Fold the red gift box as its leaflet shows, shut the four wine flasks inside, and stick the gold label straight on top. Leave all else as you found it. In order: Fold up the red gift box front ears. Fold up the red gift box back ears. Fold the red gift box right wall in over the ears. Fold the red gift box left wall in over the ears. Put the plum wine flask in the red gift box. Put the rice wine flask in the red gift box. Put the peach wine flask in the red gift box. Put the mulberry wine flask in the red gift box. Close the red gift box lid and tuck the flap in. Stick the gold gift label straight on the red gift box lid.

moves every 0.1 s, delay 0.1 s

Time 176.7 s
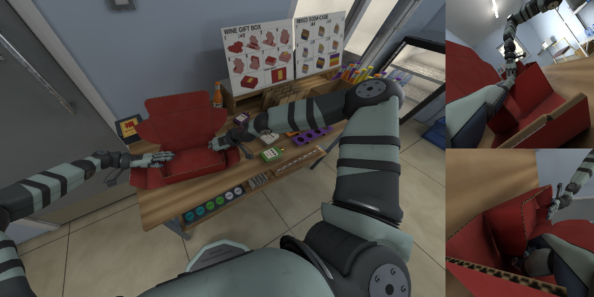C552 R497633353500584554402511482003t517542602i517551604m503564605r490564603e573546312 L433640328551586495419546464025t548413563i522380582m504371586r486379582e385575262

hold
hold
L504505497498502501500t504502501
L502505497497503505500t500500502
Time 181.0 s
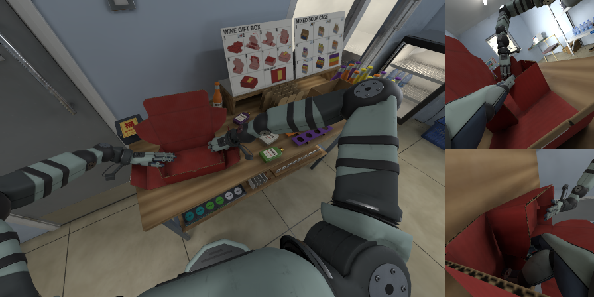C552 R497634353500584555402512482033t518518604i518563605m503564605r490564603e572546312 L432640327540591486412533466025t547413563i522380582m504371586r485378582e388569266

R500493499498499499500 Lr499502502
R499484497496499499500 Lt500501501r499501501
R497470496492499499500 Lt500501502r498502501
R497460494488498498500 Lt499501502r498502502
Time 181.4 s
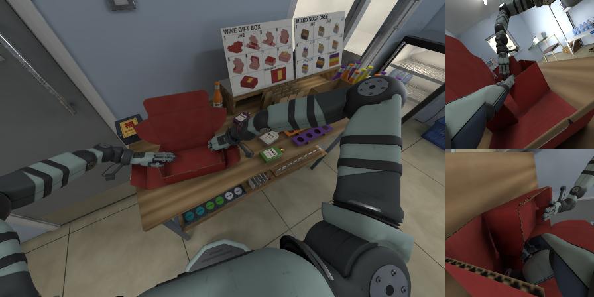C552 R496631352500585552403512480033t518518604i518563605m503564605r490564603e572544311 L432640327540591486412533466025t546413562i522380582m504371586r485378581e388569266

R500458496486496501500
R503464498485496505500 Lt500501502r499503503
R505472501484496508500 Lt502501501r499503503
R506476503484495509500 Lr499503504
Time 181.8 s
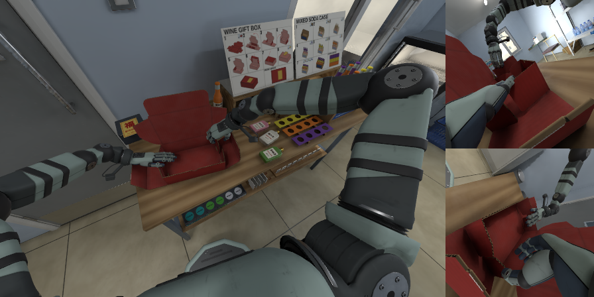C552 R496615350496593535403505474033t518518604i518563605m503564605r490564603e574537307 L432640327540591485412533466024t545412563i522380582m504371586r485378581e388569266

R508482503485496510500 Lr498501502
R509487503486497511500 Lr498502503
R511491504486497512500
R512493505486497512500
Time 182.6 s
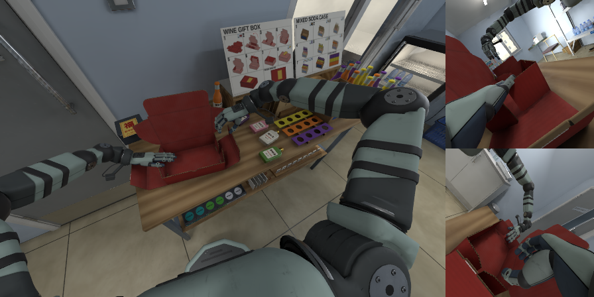C552 R502605352467594498410468471033t518518604i518563605m503564605r490564603e583549308 L432640327540591486412533466024t547413562i522380582m504371586r485378581e387569266

hold
Lr498502501
R500500499 Lt501502502r498501500
Rt500497501i500505500m500502500
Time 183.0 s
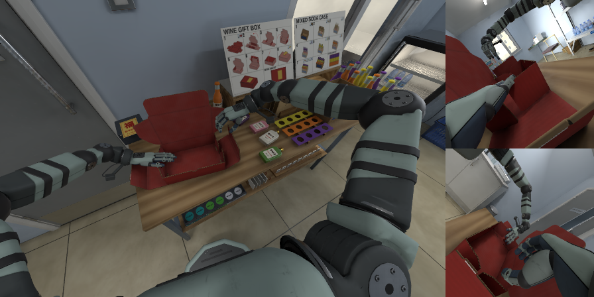C552 R502604352465594496411466471033t518518604i518563605m503564605r490564603e583550309 L432640327539591486412533466024t547412562i522380582m504371586r485380583e388569266

Rt499482501i500520498m500513499r500506500 Lr499502502
Rt495465495i500533493m500527496r500518499 Lt500501502r499502502
Rt495459487i500538487m500539489r500535492 Lt502502502r499501502
Rt495468485i500529487m500534487r500535489
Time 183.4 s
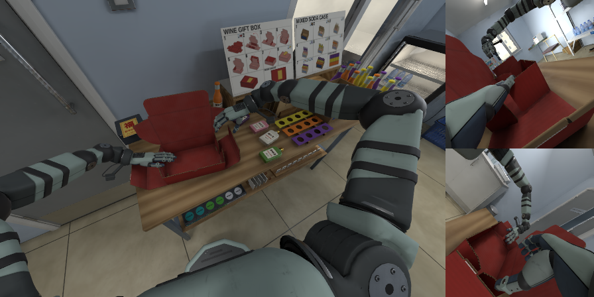C552 R503604352465594496411466471079t515494604i518588602m503582604r490575603e583550308 L432640327540591485412533466025t546413562i522380582m504371586r485380583e388569266

Rt497482487i500516490m500521489r500529486 Lt501501502
Rt500493493m500509494 Lt500501502r498502503
Lr498502502
Lt501502501r498502502
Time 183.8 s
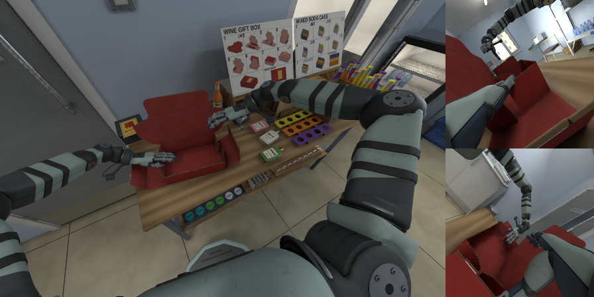C552 R503604352465594496411466471081t512469590i518610590m503610591r490610589e583550308 L432640327540591485412533466025t546413563i522380582m504371586r485378582e388569266

hold
R499501500
R500503501499500502500 Lr498502503
R501506501497500505500 Lt501501502
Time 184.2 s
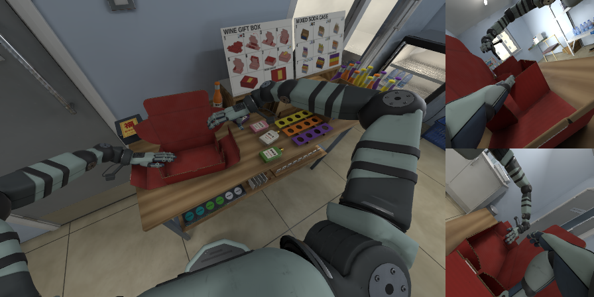C552 R503605352465594496411465471081t513469589i518610589m503610591r490611588e583550308 L432640327540591485412533466025t546413562i522380582m504371586r485378582e388569266

R503511502494500509500 Lt506503501
R503515503493499512500 Lt505502501
R503517504492499513500 Lt503502501
R503520503492499514500 Lt502502501r499503503
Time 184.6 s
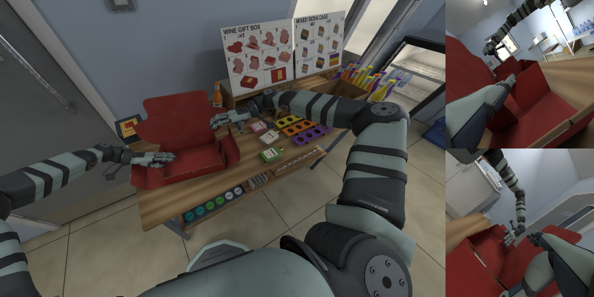C552 R503609353452587489417451474081t513469589i518610589m503610591r490611588e585558310 L432640327540591485412533466026t550414561i522380582m504371586r485378582e388569266

R501525502493499515500 Lt501502502
R499529501494500514500 Lt499501502
R497529500495500513500 Lt495500504r499501501
R495524498497500510500
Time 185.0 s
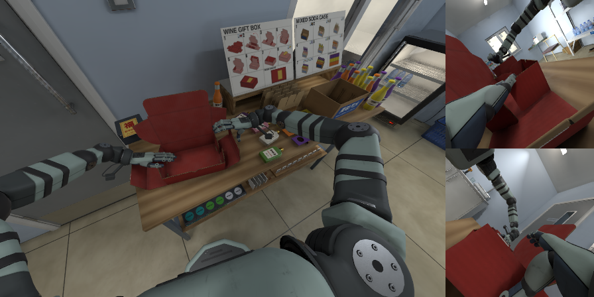C552 R503618353438576481427435478081t513469589i518610589m503610591r490611588e585574312 L432640327540591485412533466026t549414561i522380582m504371586r485379583e388569266

R490513496499500506500 Lt495500504
R485502495 Lt496500503
R484493495499500501500 Lt496500502
R484488495499500501500
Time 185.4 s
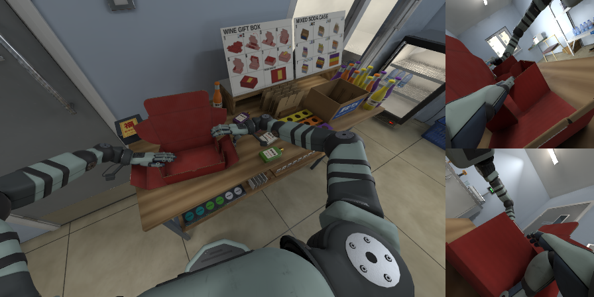C552 R500624352431569479434427480081t513469589i518610589m503610591r490611588e583583313 L432640327540591485412533466024t543412564i522380582m504371586r485378582e387569266

R484487494499500503500t499500500
R484487494498500505500
R485489495497500506500 Lt499500501r498502502
R484491495498500506500
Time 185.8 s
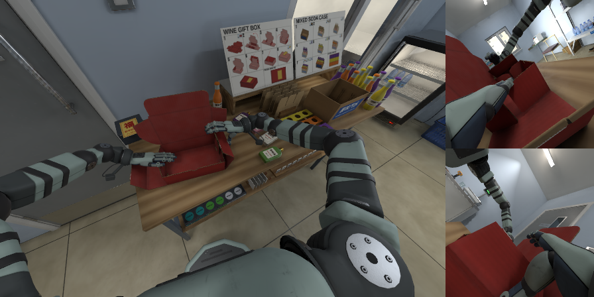C552 R493617350427565478438424481081t512469589i518610589m503610591r490611588e582582314 L432640327540591485412533466024t540412564i522380582m504371586r485378582e388569266

R485493495498500506500 Lt499500500
R486495495498500505500 Lt500500499
R488498496499500504500
R491499497499500503500 Lt501500500
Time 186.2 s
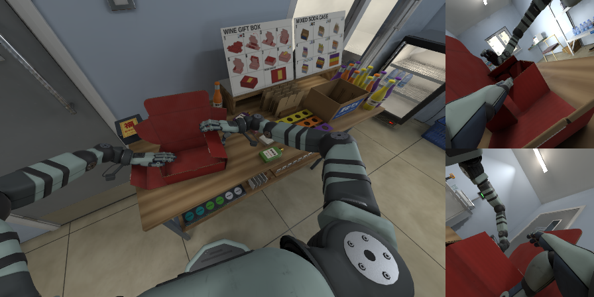C552 R487615348423559477443419483081t512469589i518610589m503610591r490611588e581585314 L432640327539591486412533466023t540411563i522380582m504371586r485378581e388569266

Lr499502503
R496500498 Lt500500501
hold
hold
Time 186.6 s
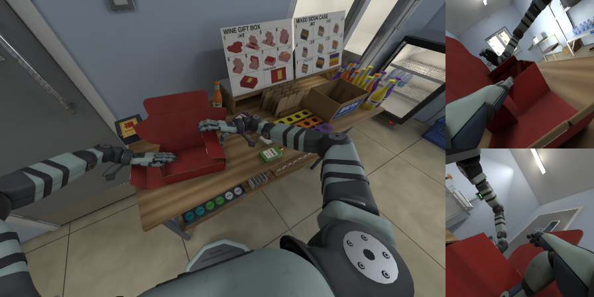C552 R486614348422558476445418484081t512469589i518610589m503610591r490611588e580586314 L432640327539591486412533466023t541411562i522380582m504371586r485377581e387569266

Rt502501502i502494506m500495506r498495506 Lt500501500
Rt506505507i501494507m500493508r499494507 Lt501501500r499503503
Rt506506507i501488508m500486507r499482509
Rt506507507i500482508m500483506r500482508 Lt500500501
Rt506509506i501482508m498487506r498481507
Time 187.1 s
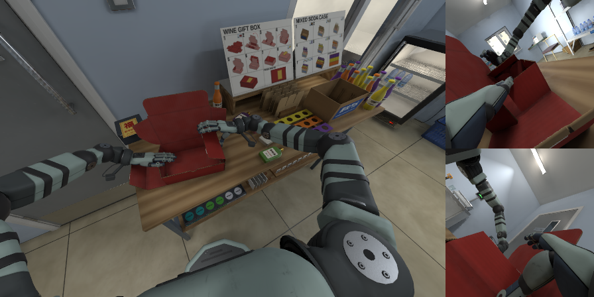C552 R486614348422558476444418484081t517470593i519604596m503603598r488603595e580586314 L432640327539591486412533466023t541411562i522380582m504371586r485379582e387569266

Rt506509505i502489506m498491506r497484505
Rt506507502i502491504m499491505r498484504
Rt505504501i500487504m500488504r500485503 Lt500501501r499501501
Rt505500499i499485503m500486503r501485502
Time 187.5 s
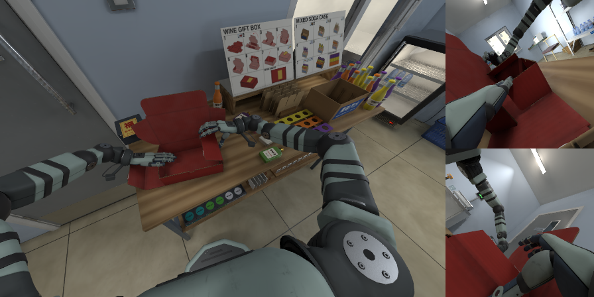C552 R486614348422558476444418484081t522476597i520588604m501590604r486583602e580586314 L432640327539591485412533466022t541410562i522380582m504371586r485379583e388569266

R499500499t504496497i499485502m500486502r502485501 Lt501502502
Rt505496498i499485501m501485501r502485500 Lr500500501
Rt505497497i499486500m501485500r502486499 Lr500500501
R500500499t497498499i499486500m501486500r502486498 Lr500500501
